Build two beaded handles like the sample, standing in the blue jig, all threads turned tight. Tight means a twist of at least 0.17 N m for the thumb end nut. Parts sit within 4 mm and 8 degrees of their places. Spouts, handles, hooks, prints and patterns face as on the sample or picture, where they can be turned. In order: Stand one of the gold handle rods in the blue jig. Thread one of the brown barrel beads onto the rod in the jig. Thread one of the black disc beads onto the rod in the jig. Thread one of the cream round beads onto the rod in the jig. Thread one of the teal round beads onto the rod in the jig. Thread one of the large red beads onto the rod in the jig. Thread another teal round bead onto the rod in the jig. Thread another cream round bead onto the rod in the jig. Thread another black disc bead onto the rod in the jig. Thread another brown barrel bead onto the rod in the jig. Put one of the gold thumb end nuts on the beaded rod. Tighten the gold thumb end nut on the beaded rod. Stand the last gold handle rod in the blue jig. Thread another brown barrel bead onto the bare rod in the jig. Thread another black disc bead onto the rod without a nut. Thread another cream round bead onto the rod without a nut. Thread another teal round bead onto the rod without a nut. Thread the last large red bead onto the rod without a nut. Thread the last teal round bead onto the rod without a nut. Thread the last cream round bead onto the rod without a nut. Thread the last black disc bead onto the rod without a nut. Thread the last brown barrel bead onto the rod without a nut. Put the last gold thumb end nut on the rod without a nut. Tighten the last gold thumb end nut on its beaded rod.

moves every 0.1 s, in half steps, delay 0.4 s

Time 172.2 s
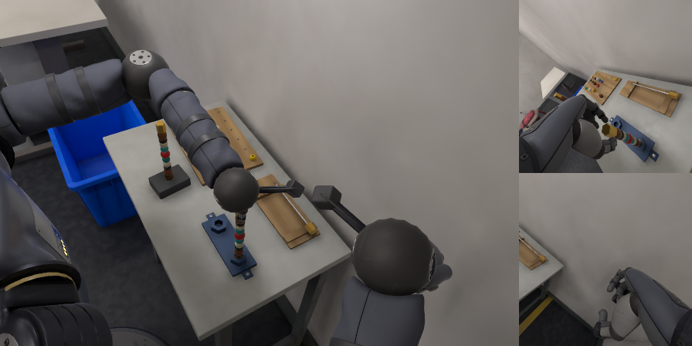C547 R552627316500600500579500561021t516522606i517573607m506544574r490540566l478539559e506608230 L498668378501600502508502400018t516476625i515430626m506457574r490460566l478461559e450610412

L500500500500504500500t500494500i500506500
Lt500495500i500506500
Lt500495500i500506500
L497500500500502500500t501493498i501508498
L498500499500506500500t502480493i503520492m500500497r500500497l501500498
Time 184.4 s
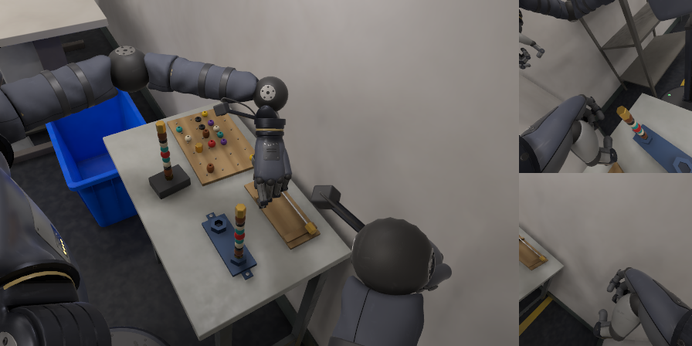C547 R552627316500600500579500561021t516522606i517573607m506544574r490540566l478539559e506607230 L509667385493599489481510598020t516477606i517429608m506456574r490460566l479461559e435622433

L523530516495464504500m500500502e486510510
L521530515495464504500e489506509
L521528515494464505500
L520530517494464505500
L520530517494464505500
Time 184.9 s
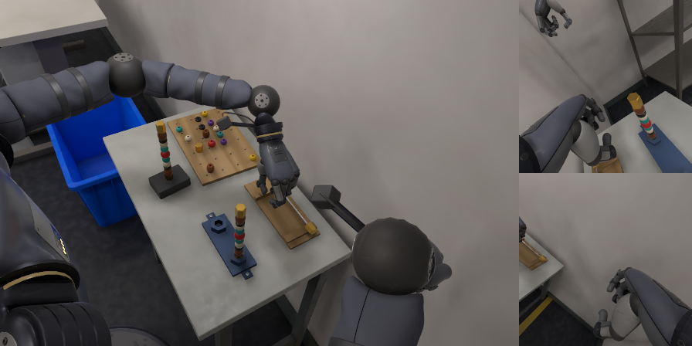C547 R552627316500600500579500561021t516522606i517573607m506544574r490540566l478539559e506607230 L515676389494598480449514585016t517475606i517431607m506457574r490460565l479461559e432627436

L521530515492464504500
L521530515493464503500
L520530517495464504500
L520530517494466505500e500500500
L521530515494466505500
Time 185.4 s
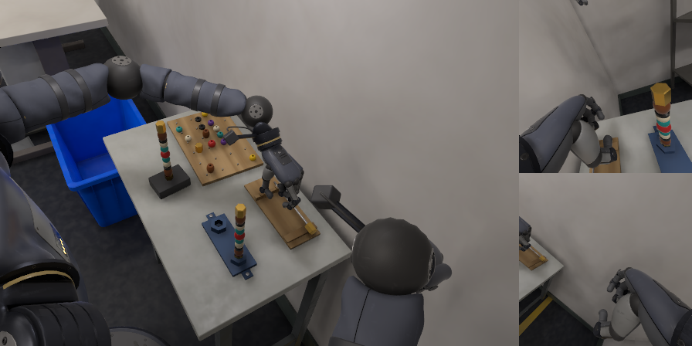C547 R552627316500600500579500561021t516522606i517573607m506544574r490540566l478539559e506607230 L521684393496596473423515562018t517476606i517429607m506457574r490460566l478461559e429631437

L523530516494464505500
L520530517495464504500
L520530517495464504500
L521528515494464505500
L522530513494464505500
